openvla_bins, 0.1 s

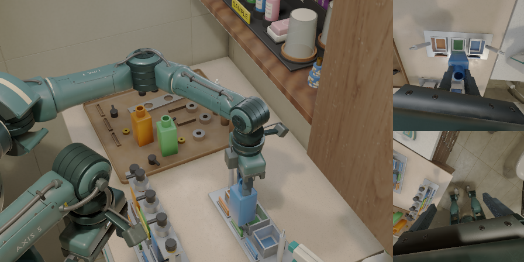R -148 207 829, 2 74 68, -39 63 -67, 110. L 107 122 1170, 1 74 68, 25 65 -71, 26. Base. Camera 1063, -2 -74 -67

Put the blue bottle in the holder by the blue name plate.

128 128 128 128 128 128 255 140 135 122 128 130 130 51 128 128 128
